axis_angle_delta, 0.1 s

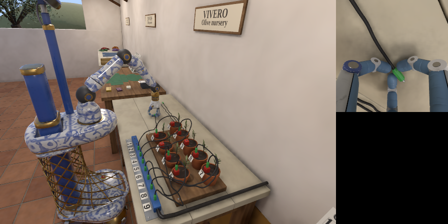R 543 58 -2, 0 -1 -100, -24 97 -1, 14, tips 0 -10 132, 15 9 132, -14 9 131. Base. Camera 43 -1114 680, 42 79 -45, 89 -45 3

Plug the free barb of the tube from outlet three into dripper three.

position: -0.1 0.0 -0.4; rotation: -0.08 0.99 -0.06 0.2; gripper: 1.4; thumb: 0.0 0.2 0.1; index: 0.1 0.1 0.1; middle: -0.1 0.0 0.1
base: 0.0 0.0 0.0
